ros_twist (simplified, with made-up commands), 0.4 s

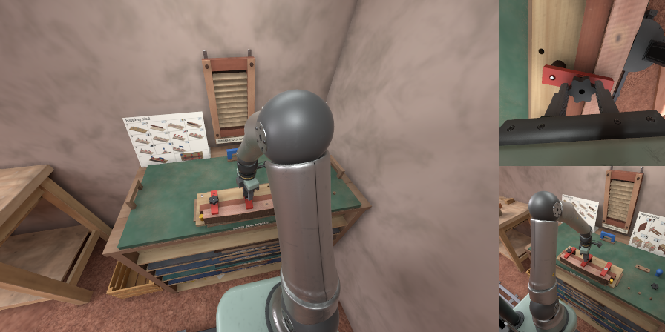R 455 58 124, 0 0 -100, -96 -29 0, 40. Base. Camera 13 135 719, 71 -14 -69, -19 -98 0

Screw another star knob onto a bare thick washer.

twist: {linear: {x: -0.002, y: 0.001, z: 0.000}, angular: {x: 0.00, y: 0.00, z: -2.19}}
gripper: {position: 0.030}
cmd_vel: {linear: {x: 0.000, y: 0.000}, angular: {z: 0.000}}
